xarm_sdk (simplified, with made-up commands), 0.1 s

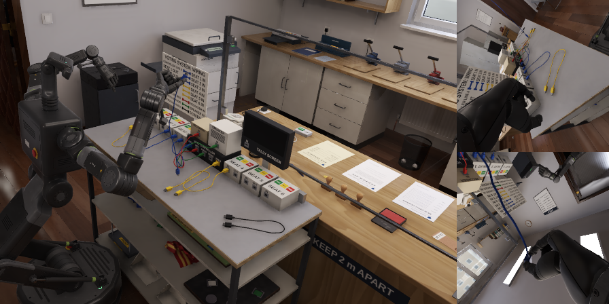R 401 -398 1404, 97 -1 24, 4 99 -13, 3, tips 19 32 124, 19 57 126, 6 45 63, -10 43 56, -22 41 51. L 501 399 1074, 35 0 -94, 0 100 0, 20, tips 15 -22 124, 15 -71 126, 7 -43 74, -10 -40 66, -21 -39 59. Base. Camera -505 -1617 1941, 61 62 -49, 74 -66 9
right.set_servo_cartesian([401.4, -398.4, 1403.8, -28.6, 74.1, -30.1])
right.set_gripper_position(31)
right.move_thumb(19.5, 32.5, 124.1)
right.move_index(18.9, 57.3, 126.1)
right.move_middle(6.4, 44.5, 62.8)
right.move_ring(-10.2, 42.6, 55.7)
right.move_little(-21.8, 41.5, 51.1)
left.set_servo_cartesian([501.3, 399.3, 1074.5, 180.0, 20.3, -179.9])
left.set_gripper_position(176)
left.move_thumb(15.5, -22.5, 124.0)
left.move_index(15.4, -71.3, 125.5)
left.move_middle(6.6, -43.3, 73.6)
left.move_ring(-9.6, -39.9, 65.9)
left.move_little(-21.4, -39.0, 59.2)
base.move(0.0, 0.0, 0.0)

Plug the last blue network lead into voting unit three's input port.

right.set_servo_cartesian([394.5, -358.0, 1427.7, -26.5, 72.2, -19.0])
right.set_gripper_position(0)
right.move_thumb(22.2, 54.6, 116.0)
right.move_index(19.7, 34.3, 115.9)
right.move_middle(6.4, 44.6, 62.8)
right.move_ring(-10.6, 42.1, 56.1)
right.move_little(-21.2, 41.0, 50.9)
left.set_servo_cartesian([501.1, 399.2, 1074.5, 180.0, 20.2, -179.9])
left.set_gripper_position(179)
left.move_thumb(15.4, -22.5, 124.0)
left.move_index(15.3, -71.1, 125.5)
left.move_middle(6.6, -43.4, 73.8)
left.move_ring(-9.7, -39.9, 65.5)
left.move_little(-21.2, -39.0, 58.7)
base.move(0.0, -0.1, 0.0)
